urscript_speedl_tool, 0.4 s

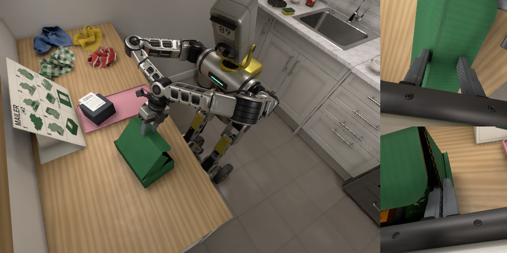R -182 761 529, -70 39 -60, -65 1 76, 2. L -119 686 456, -28 92 -26, 69 38 62, 44. Base. Camera 864, 6 81 58, 100 -7 0

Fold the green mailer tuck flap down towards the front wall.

speedl(in_tool([0.000, 0.000, 0.000, 0.00, 0.00, 0.00]), a=5) # right
rq_move(255) # right
speedl(in_tool([0.000, -0.041, 0.051, -0.07, 0.01, 0.00]), a=5) # left
rq_move(154) # left
set_base([0.000, 0.000, 0.000])
